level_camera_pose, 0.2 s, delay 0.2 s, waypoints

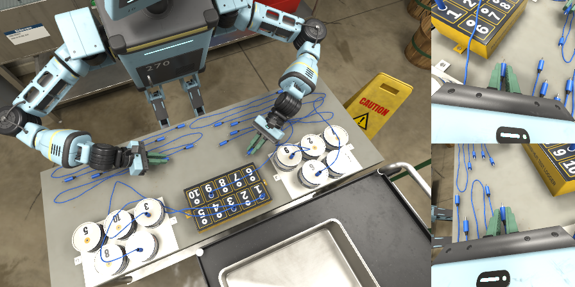R -205 825 343, 76 61 21, 29 -3 -96, 12. L 125 838 385, -57 61 -55, -68 3 74, 11. Base. Camera 876, -1 90 44, 100 1 0
R449706336576561521529497404012 L531710346443561445432503574011 B500500500

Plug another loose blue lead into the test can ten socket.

R446684328555583513551480416001 L531695341460582460455520587000 B499500500
